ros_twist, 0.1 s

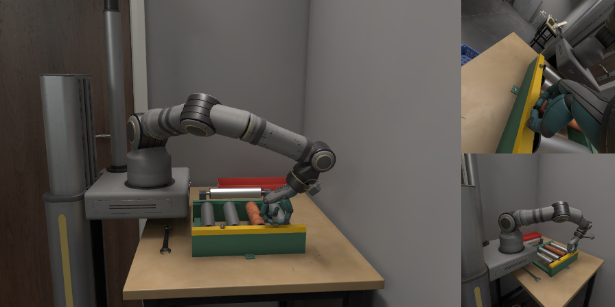R 406 -191 78, 0 0 -100, -95 31 0, 3, tips 15 27 91, 15 48 92, 6 37 58. Base. Camera 207 -1098 465, 9 97 -21, 100 -9 1

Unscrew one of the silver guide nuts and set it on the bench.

twist: {linear: {x: -0.004, y: 0.000, z: 0.002}, angular: {x: 0.00, y: -0.02, z: 2.19}}
gripper: {position: 0.000}
thumb: {thumb_x: -0.007, thumb_y: 0.009, thumb_z: -0.007}
index: {index_x: 0.000, index_y: 0.000, index_z: 0.000}
middle: {middle_x: 0.000, middle_y: 0.000, middle_z: 0.000}
cmd_vel: {linear: {x: 0.000, y: 0.000}, angular: {z: 0.00}}
